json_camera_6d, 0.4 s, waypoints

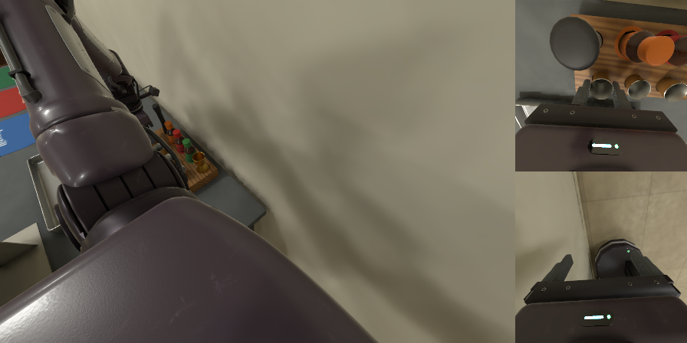R 391 606 241, 0 59 81, -74 54 -40, 110. L -396 -127 753, 0 59 81, 68 60 -43, 40. Base. Head 48 54. Camera 610, 0 -59 -81
{"right": {"position": [0.391, 0.606, 0.241], "rotation": [0.673, 0.596, -0.437, -0.740, 0.543, -0.398], "gripper": 0.110}, "left": {"position": [-0.396, -0.127, 0.753], "rotation": [0.735, -0.549, 0.397, 0.678, 0.597, -0.429], "gripper": 0.040}, "base": [0.000, 0.000, 0.000], "head": [0.830, 0.940]}

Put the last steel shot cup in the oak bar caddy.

{"right": {"position": [0.391, 0.606, 0.241], "rotation": [0.673, 0.597, -0.437, -0.740, 0.543, -0.398], "gripper": 0.110}, "left": {"position": [-0.396, -0.122, 0.760], "rotation": [0.732, -0.552, 0.400, 0.682, 0.590, -0.432], "gripper": 0.036}, "base": [0.000, 0.000, 0.000], "head": [0.830, 0.940]}
